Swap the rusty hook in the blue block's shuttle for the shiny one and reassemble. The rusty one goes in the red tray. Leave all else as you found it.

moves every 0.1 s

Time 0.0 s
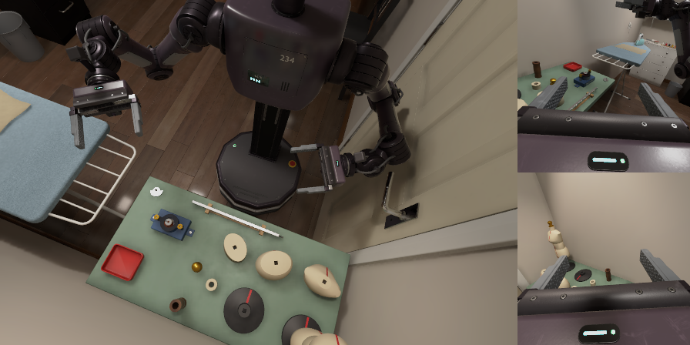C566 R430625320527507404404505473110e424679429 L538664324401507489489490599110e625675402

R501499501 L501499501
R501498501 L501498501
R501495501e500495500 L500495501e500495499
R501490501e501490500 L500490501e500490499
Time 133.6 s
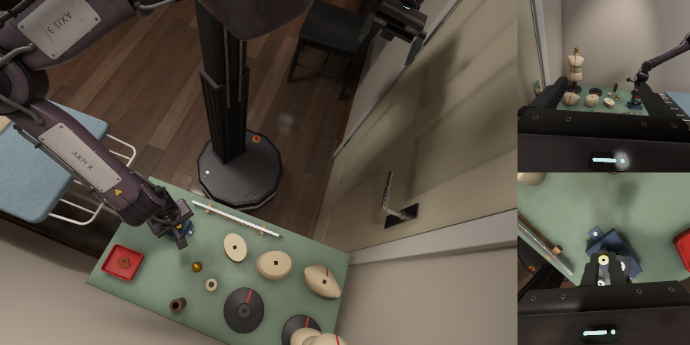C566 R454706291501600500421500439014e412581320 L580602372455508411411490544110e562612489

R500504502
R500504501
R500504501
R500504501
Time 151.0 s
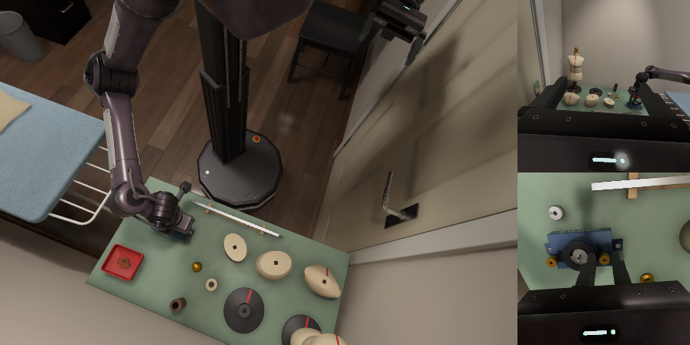C566 R454709291499600500597501476023e424620359 L580602372455507411411490544110e562612489

R500499501500446499500
R500499501500446500500
R500499501500446500500
R500499501500446499500
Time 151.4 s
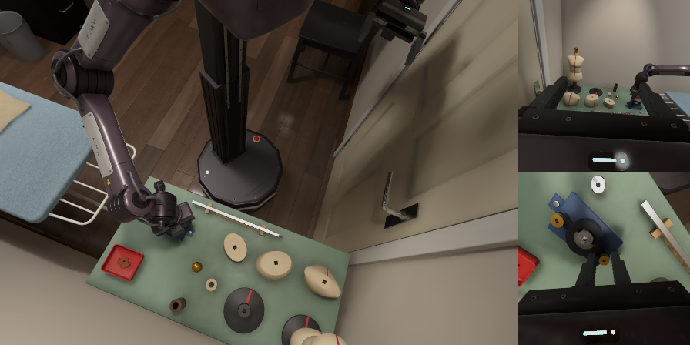C566 R454709291500600500583500556023e416611350 L580602372455507411411490544110e562612489

R500499501500446500500
R500499501500446500500
R500499501500446499500
R500499501500446499500
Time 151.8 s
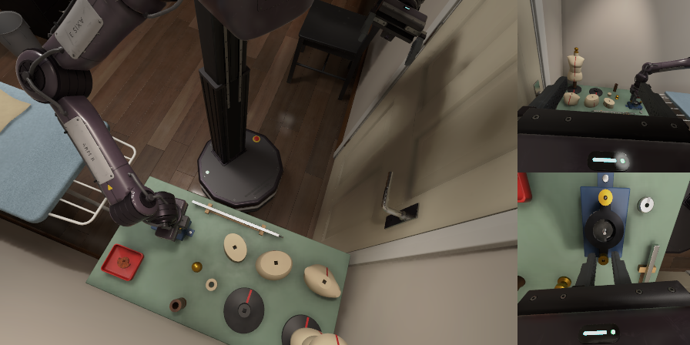C566 R454709291500600500514500599023e411601340 L580602372455508411411490544110e562612489

R500499501499446500500
R500499501499446500500
R500499501500446500500
R500499501500446500500
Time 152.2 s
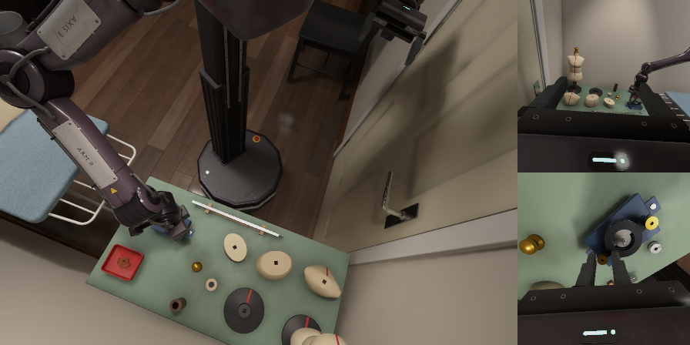C566 R454709291500600500436500577023e410593331 L580602372455508411411490544110e562612489

R500499501500446500500
R500499501500446500500
R500499501500446499500
R500499501500445499500
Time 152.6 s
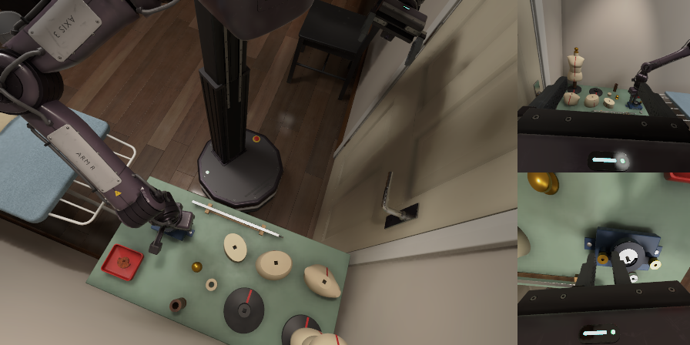C566 R454709291500600500400500505023e411587324 L580602372455508411411490544110e562612489

R500499501500445500500
R500499501499450500485
R500499501500469500500
R500499501500489500500
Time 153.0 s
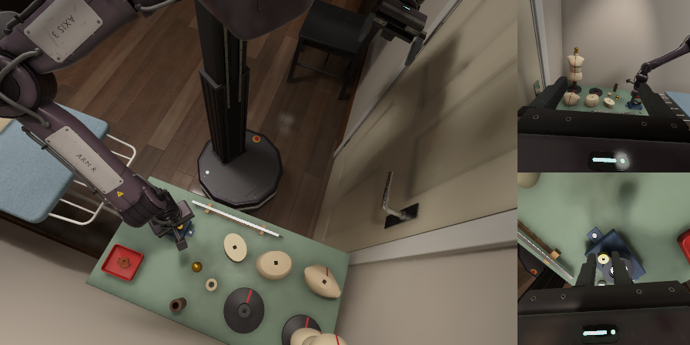C566 R454709291500600500420500440023e412584321 L580602372455508411411490544110e562612489

R500499501
hold
hold
hold
hold
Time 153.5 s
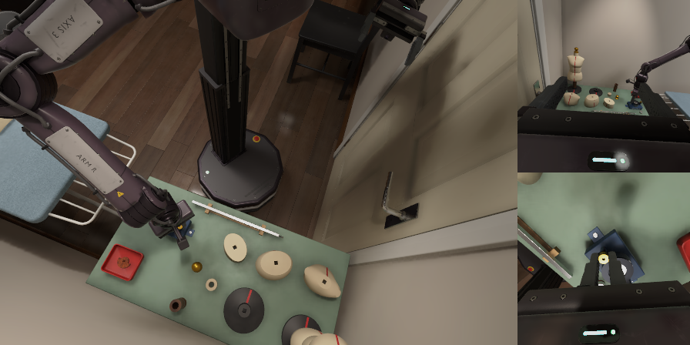C566 R454709291500600500421500439014e412584321 L580602372455508411411490544110e562612489

R500499501500523500500e498505506
R500499501500546500500
R500499501500554500500
R499499501500554500500
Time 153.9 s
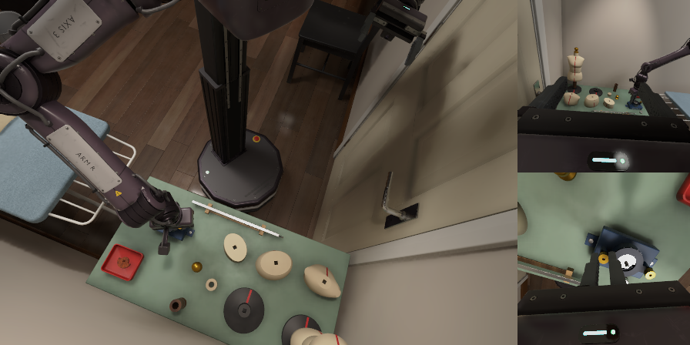C566 R454709291500600500400500500014e411587324 L580602372455508411411490544110e562612489

R499499501500554500500
R499499501500555500500e498513514
R499499501500555501500
R499499501500554501500
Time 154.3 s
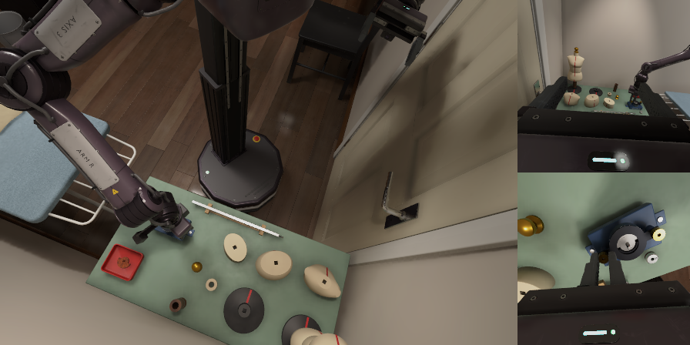C566 R454709291500600500433500574014e410592330 L580602372455508411411490544110e562612489

R498499501500554500500
R498499501500554500500
R498499501500554501500
R498499502500555501500e506522522
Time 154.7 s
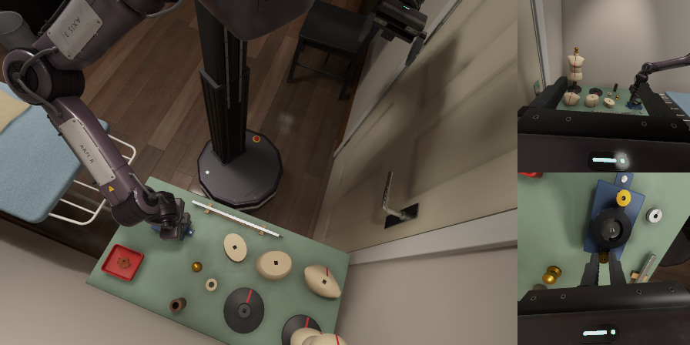C566 R455709291501600500510500600014e410599338 L580602372455508411411490544110e562612489

R498499502500555501500
R498499502501554500500
R498499502501554500500
R499499502500555501500
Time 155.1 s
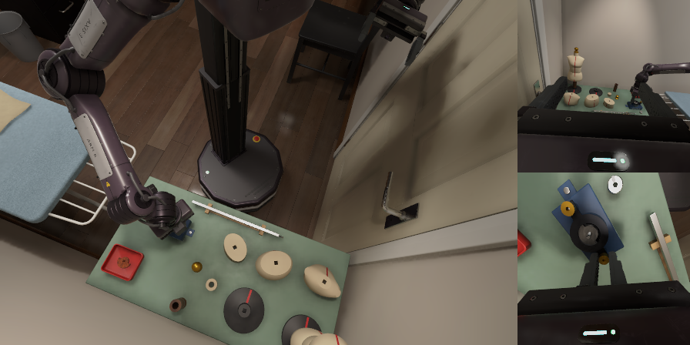C566 R454709291500600500580500560015e414608347 L580602372455508411411490544110e562612489

R500499501500555501500
R500499500500555500500
R500499499500555500500
R499499499500555500500
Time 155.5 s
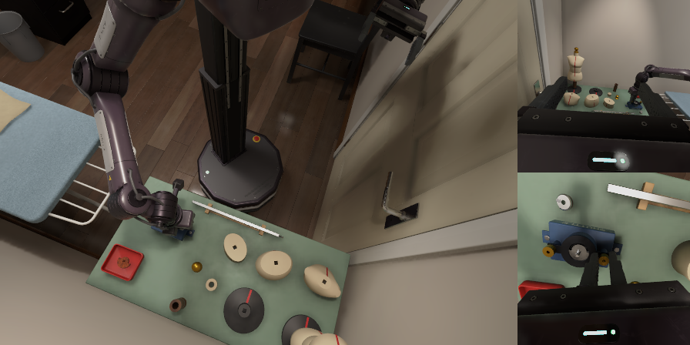C566 R454709292500600501598500481015e421618356 L580602372455507411411490544110e562613489

R498499499499555500500
R498500500499555500500
R499500501500555500500
R499500501500555500500
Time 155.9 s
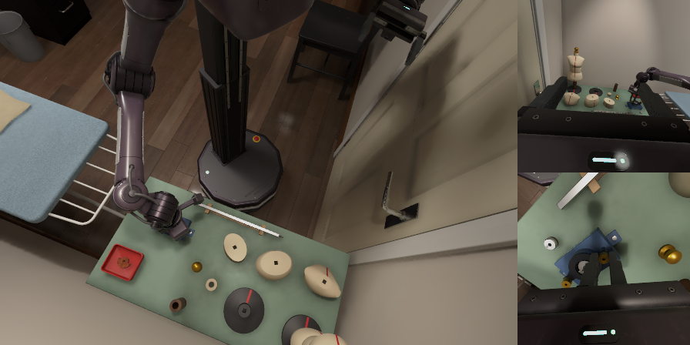C566 R454709291501600500551500414015e433626364 L580602372455507411411490544110e562612489

R499500501500555500500
R500500502500551500510
R501500502500531500509e526508509
R501500501500511501500
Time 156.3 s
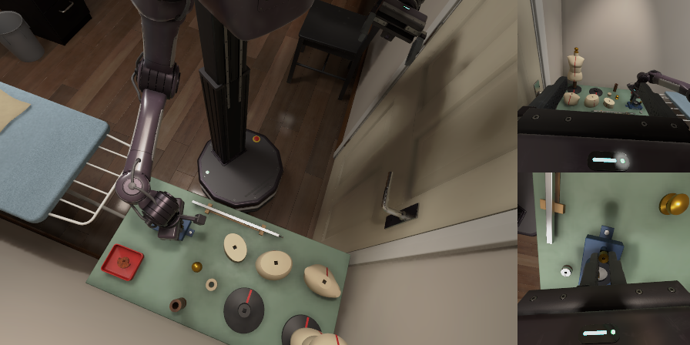C566 R454709291500600500494500400015e447631370 L580602372455507411411490544110e562612489

R500500501
hold
hold
hold
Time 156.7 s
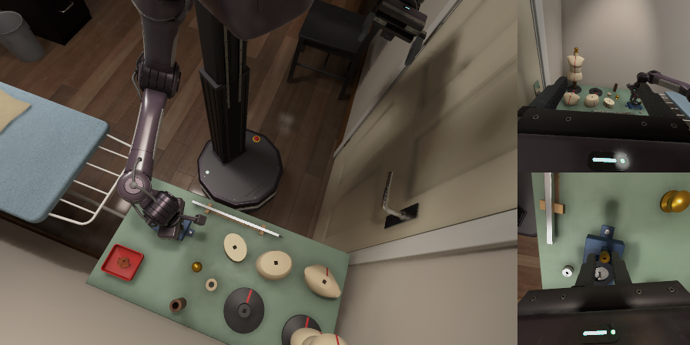C566 R454709292500600500493500400024e447631371 L580602372455507411411490544110e562612489

hold
hold
hold
hold
R500492501500498499511
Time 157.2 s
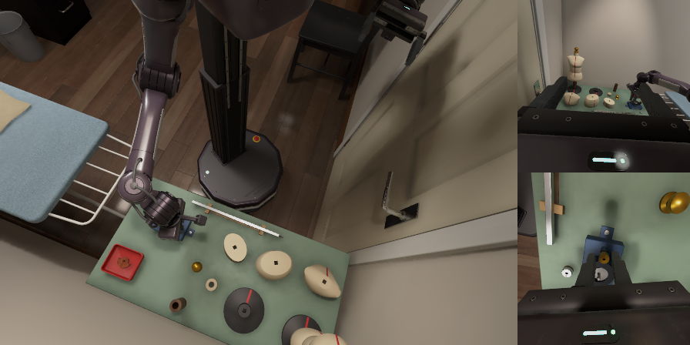C566 R454709291500600500494500400024e447631371 L580602372455507411411490544110e562612489

R499487501500495500500e515504501
R499488502500486500500e511503501
R499492505500477500500
R497494506500470500500
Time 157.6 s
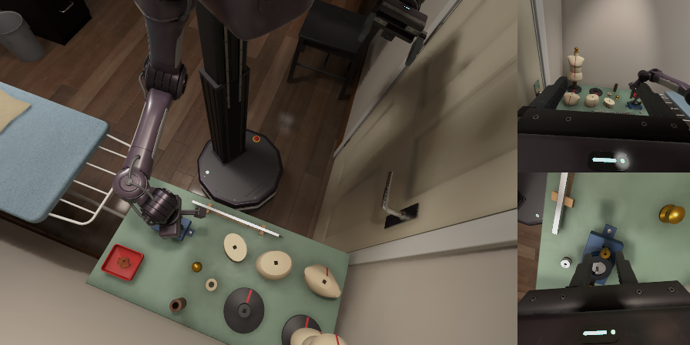C566 R454704292500600500515500401035e450632371 L580602372455507411411490544110e562613489

R496496508500467500500
R496497509501466500500
R496498509501466500500e474491499
R496498509500466500500e468487499
